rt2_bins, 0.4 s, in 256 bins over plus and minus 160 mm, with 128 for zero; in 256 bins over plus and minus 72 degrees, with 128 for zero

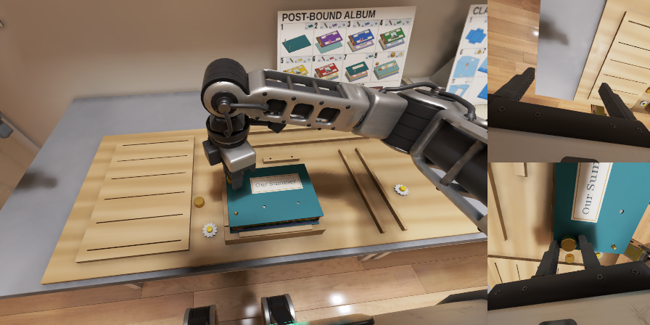R 370 -16 95, 0 0 -100, -94 -33 0, 35. L 434 435 215, 0 0 -100, -1 -100 0, 110. Base. Head -7 52. Camera 115 -9 464, 61 -8 -79, -12 -99 0

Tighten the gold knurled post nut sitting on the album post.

0 128 128 128 128 128 204 175 128 128 128 128 128 128 0 128 128 128 128 128
